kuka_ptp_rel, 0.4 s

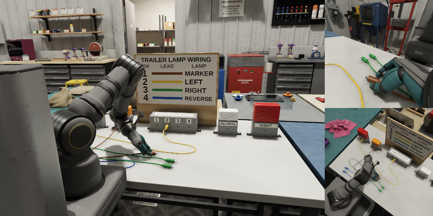R joints 29 55 41 104 116 -94 44, 391 -119 15, 17 -62 -77, -96 -27 0, 11, tips 13 23 104, 13 56 105, 5 37 62. Torso joints 513. Base. Camera -447 -358 463, 94 20 -29, 21 -98 -3

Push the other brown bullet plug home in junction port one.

PTP_REL {A1 0.57, A2 0.54, A3 0.66, A4 -0.25, A5 -0.60, A6 -0.52, A7 0.07}
GRIP(2.5)
SET_thumb({thumb_x -0.4, thumb_y 5.1, thumb_z 0.3})
SET_index({index_x 0.1, index_y -4.9, index_z 0.1})
